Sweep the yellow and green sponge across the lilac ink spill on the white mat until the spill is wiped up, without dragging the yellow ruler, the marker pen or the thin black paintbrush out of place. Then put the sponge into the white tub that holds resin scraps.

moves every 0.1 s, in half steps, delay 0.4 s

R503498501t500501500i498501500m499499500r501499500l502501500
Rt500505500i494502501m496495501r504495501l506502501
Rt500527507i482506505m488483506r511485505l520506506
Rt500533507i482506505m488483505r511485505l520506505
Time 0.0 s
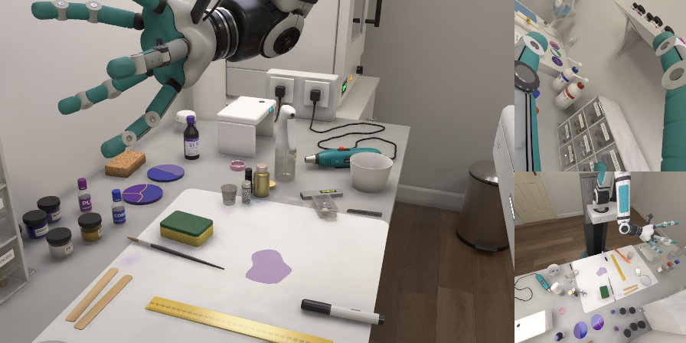C525 R456529378424507435436514576158t500410647i585472647m553573647r447573647l415472647e562444398

Rt500533505i484505503m488483504r510486503l520507504
Rt500521501i490503501m488483502r506491501l520507502
Rt500513499i493502500m488483501r504494500l520507501
Rt500509497i493502499m488483499r504494499l520506499
Rt500509496i494502499m488483498r504495499l515505498
Rt500511495i494502499m488484497r504495499l510503498
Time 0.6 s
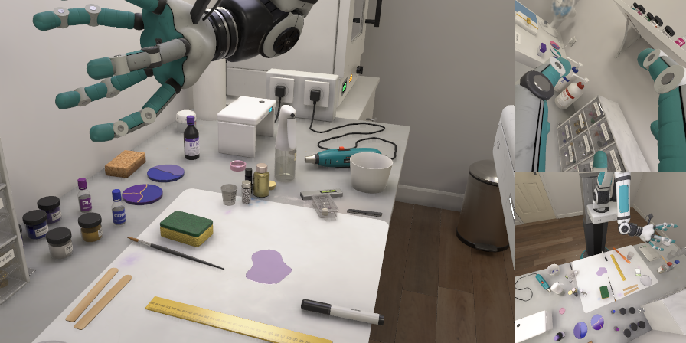C525 R456529378424507435436514576105t500449654i564479651m537551652r460555651l441481652e562444398

Rt500509495i494502498m488484495r504495498l507502497
Ri495502498m488484494r503495498l506502497
Rt500502499i495502498m489485493r503495498l505502497
Ri495502497m489485491r503495497l504501497
Ri496501498m490486490r503496498l503501498
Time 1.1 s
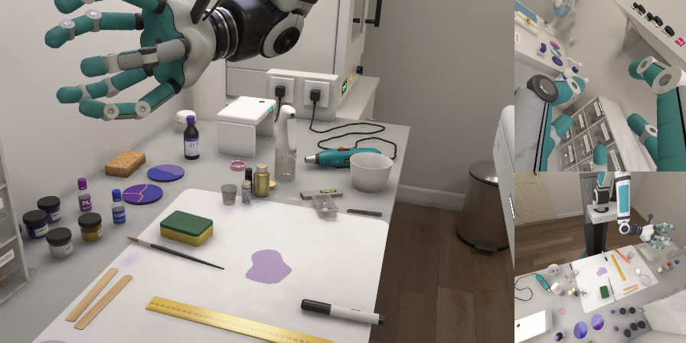C525 R456529378424507435436514576067t500465648i555482650m519526650r466547650l463488651e562444398

Ri497501499m490487489
R505496502m491488488
Rm491488487
R505496502m492489487
Rm493490486
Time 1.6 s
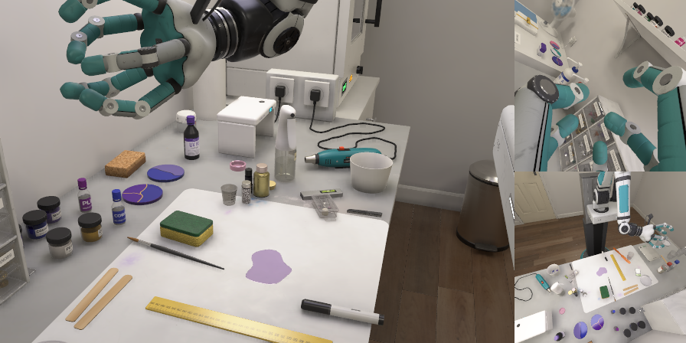C525 R456529378424507435436514576043t500467647i547485647m504506639r471540647l469490647e562444398

Rm494491485
R505502507503500501500m494492485
R508522527517500500500m496494487
R512544549531498497500m498497489
R515560569545496496500m499499492
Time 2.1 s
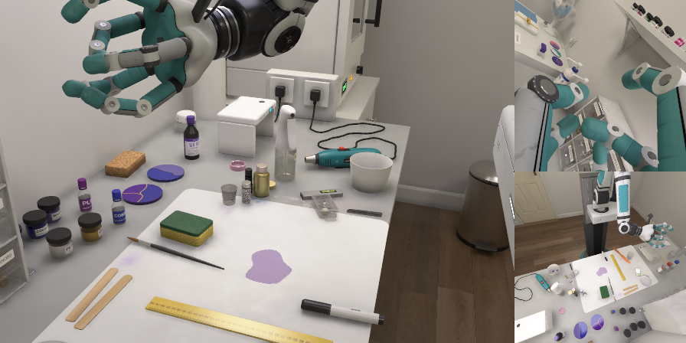C525 R456528378424507435436514576049t500467647i546485647m491488617r471540647l469490647e563443398

R520570580556494496500m500500493
R522576586562488496500m500500493
R521578588569484495500m500501493
R521580588571480497500
R522578586573474496500
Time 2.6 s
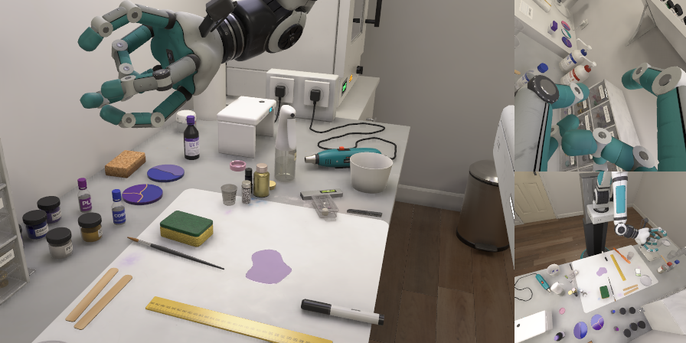C525 R458540390426526438435495576053t500467647i546485647m487482601r471539647l469490647e563444403

R520576582573470494500
R519572578573466494500
R518570575571462495500
R516566571568458493500
R517564566566456492500
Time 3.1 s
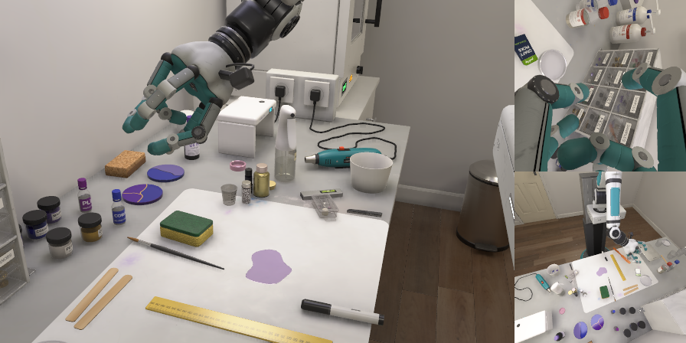C525 R464562413438563454422456544052t500467647i546485647m487483594r471539647l469490647e561447409

R515562563564454493500
R516560558562450494500
R515558556561448492500
R514554555558446491500
R515552550557444491500
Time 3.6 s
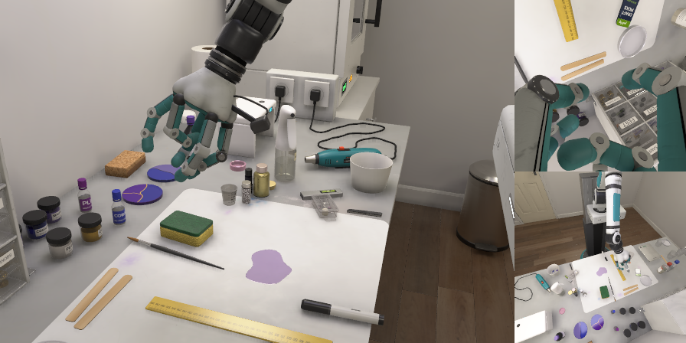C525 R469582434454587481415451481052t500467647i546485647m487483594r471539647l469490647e555451412

R514552548555442492500
R514548542549446494500
R511532528533462496500
R509518514518480497500
R510510509512488498500
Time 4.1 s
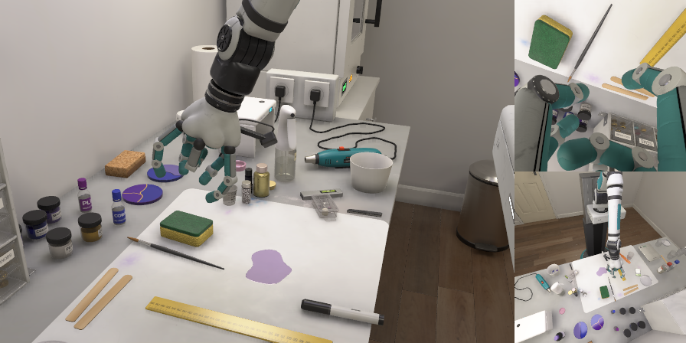C525 R472598452463592513443488419052t500467647i546485647m487483594r471539647l469490647e548458415

R507510506510488498500
R505508507508488499500
R505508509508488499500
R506508511509488501500
R505510509509488501500
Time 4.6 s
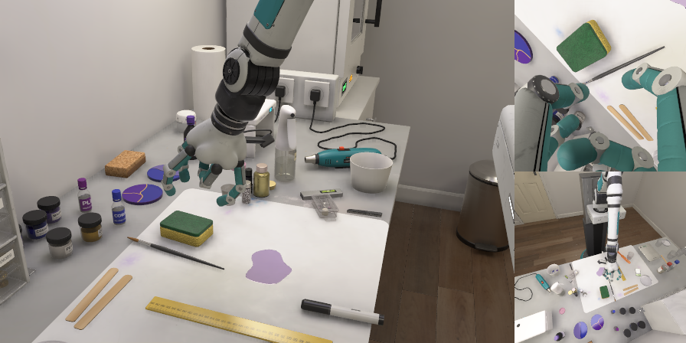C525 R474604457462590522462506408052t500467647i546485647m487483594r471539647l469490647e545461417

R505508509508488499500
R507510512511484500500
R509522524523466500500
R511534534535446497500
R512536536540440498500
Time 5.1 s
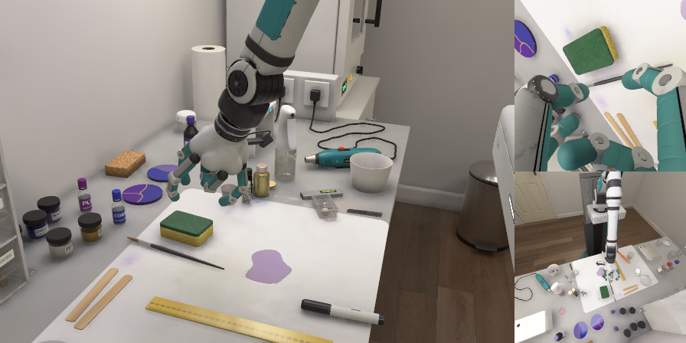C525 R474606459460588525472514405052t500467647i546485647m487483594r471539647l469490647e544463418

R512530532537444501500
R511524524529454504500
R509516518523464504500
R505508509513480501500
R503502501504494500500
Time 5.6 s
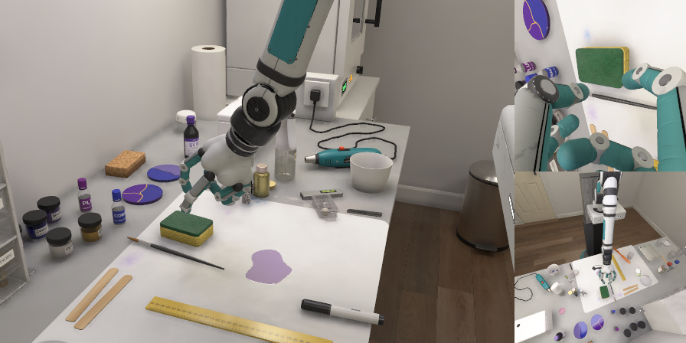C525 R476614466450582529511540409052t500467647i546485647m487483594r471539647l469490647e542470426

R500498500
hold
hold
hold
R491516510
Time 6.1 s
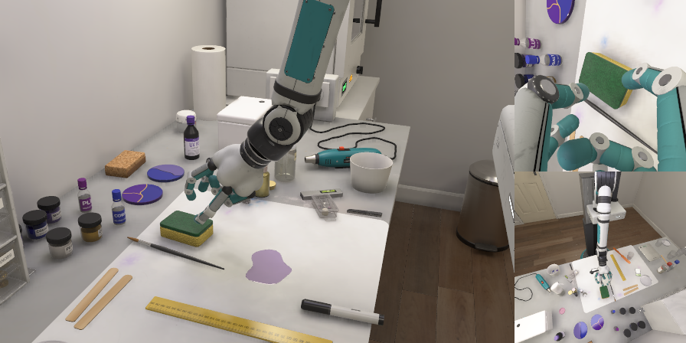C525 R477617469442577528530552420052t500467647i546485647m487483594r471539647l469490647e542473430

R482534520
R474548523
R475548520
R480546514
R486540509
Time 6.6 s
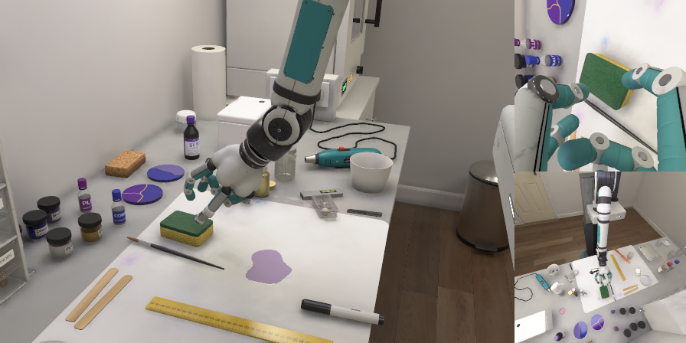C525 R475619471443577528529552420052t500467647i546485647m487483594r471539647l469490647e540477431

R491532505
R497524503
R500512500
hold
hold
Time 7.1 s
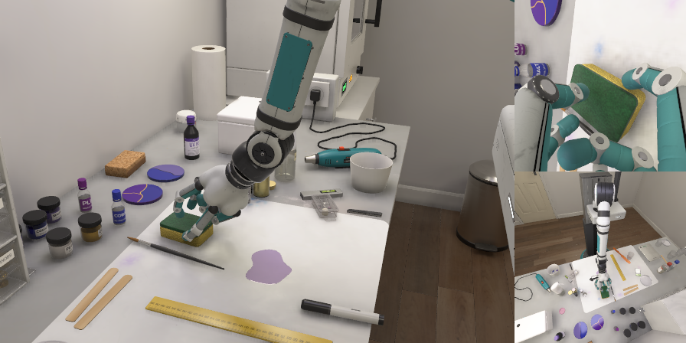C525 R469632475443577528529552420052t500467647i546485647m487483594r471539647l469490647e535489435

hold
hold
hold
R500498500
hold
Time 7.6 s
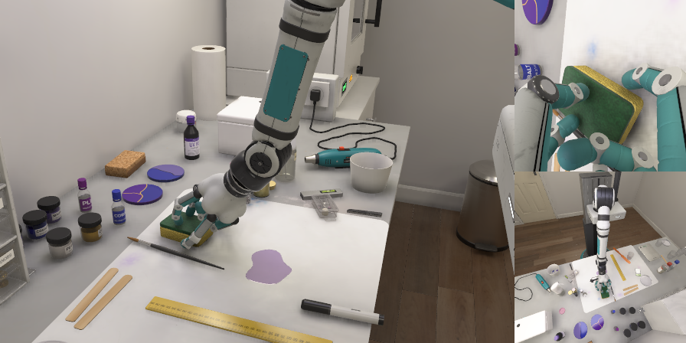C525 R469634475443577528529552420052t500467647i546485647m487483594r471539647l469490647e534491435

hold
hold
Ri491503502r505493502
Ri492502503r505494503
Ri492502503r505494503
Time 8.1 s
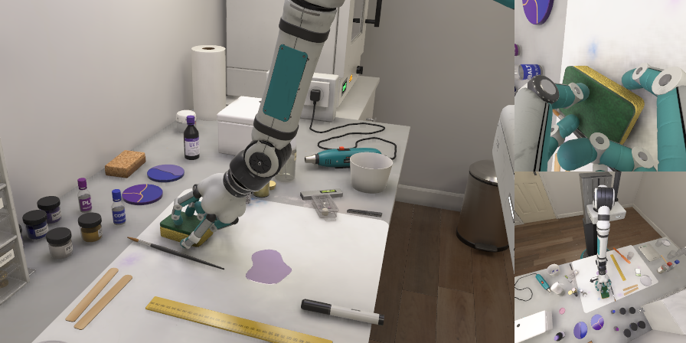C525 R469634475443577528529552420052t500467647i546485647m487483594r471539647l469490647e534491435

Ri491503501r506492501
Ri489504500r507491500
Ri487505499r508489499
Ri486505498r508489498
Ri485505497r509488497
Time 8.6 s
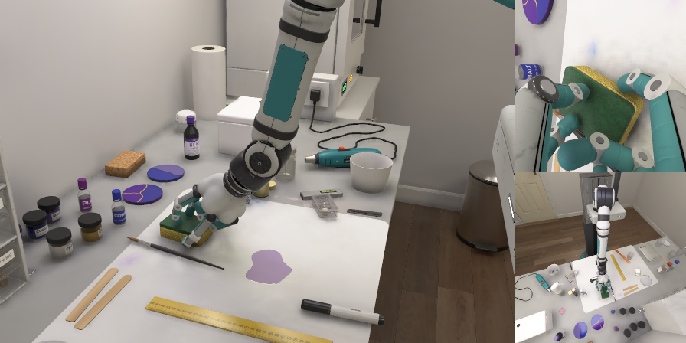C525 R469634475443577528529552420048t500467647i539487650m487483594r475534650l469490647e534491435

Ri486505496r510488496
Ri488505496
hold
hold
R506474498500496500500
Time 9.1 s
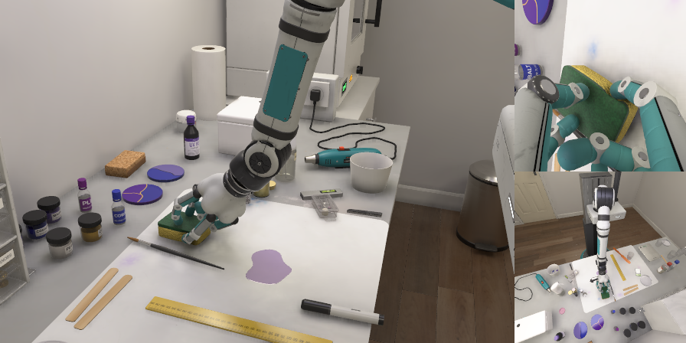C525 R469634475443577528529552420040t500467647i528489650m487483594r481524650l469490647e534491435

R514450497500492500500r507493497
R539444496500490500500
R566456492500490500500
R588470488500492500500
R599484486500492500500
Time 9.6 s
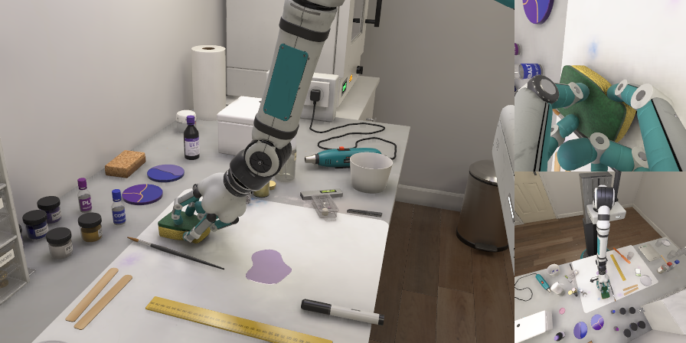C525 R469631475442577527531552420039t500467647i526490650m487483594r482522650l469490647e537486435

R605496484500492500500
R603502485500494500500
R595506485500494500500
R585512487
R570514488498496501500
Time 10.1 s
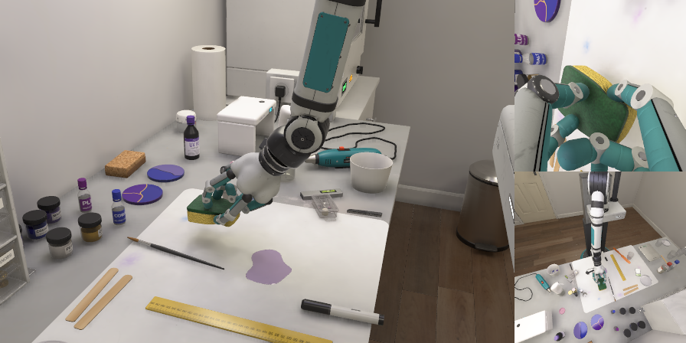C525 R490622472440577523538552423038t500467647i526490650m487483594r483521650l469490647e548476439

R554514490500496500500
R532508494
hold
hold
hold
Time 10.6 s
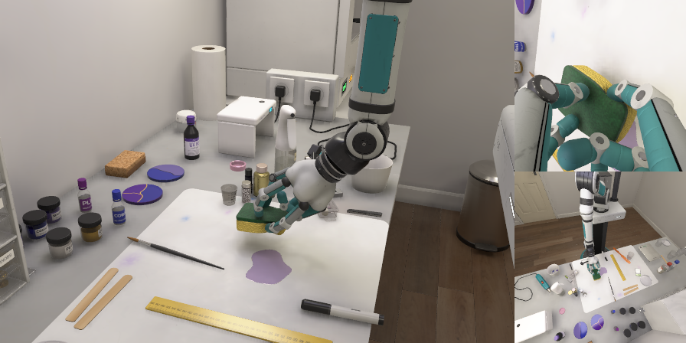C525 R512625469439577520541552425038t500467647i526490650m487483594r483521650l469490647e558476448

hold
R499518492
R496538484
R491542476498500501500
R488534468
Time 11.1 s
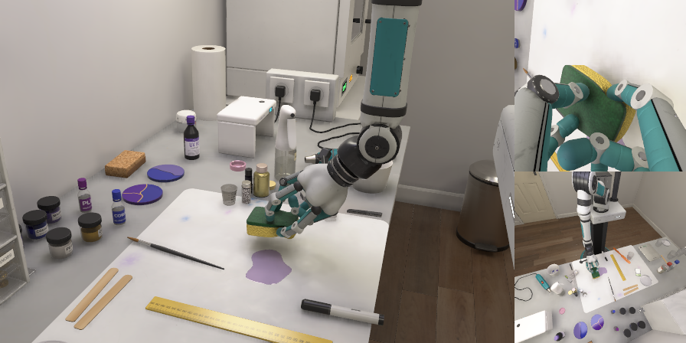C525 R515626468439577520541552425038t500467647i526490650m487483594r483521650l469490647e558477448

R486520452
R484506442
R482498434
R482498434
R482498434
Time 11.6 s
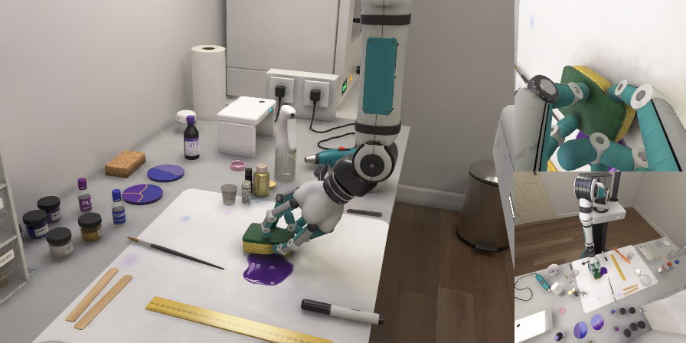C525 R512635462439577519541551425038t500467647i526490650m487483594r483521650l469489647e551485448

R483500438
R490498444
R498498454
R511498468
R524498484
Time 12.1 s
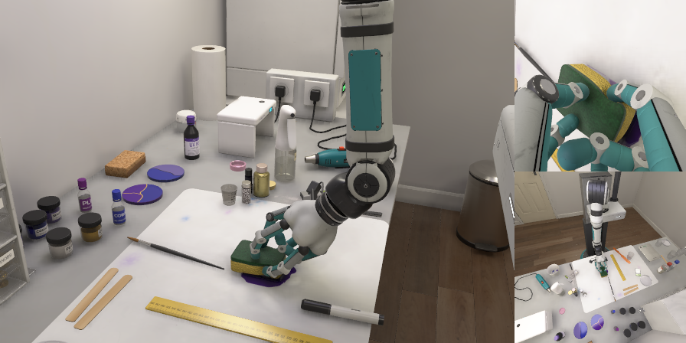C525 R507635445439577519541552425038t500467647i526490650m487483594r483521650l469489647e539485437

R532498505
R531500527
R527500548
R523498560
R522498564
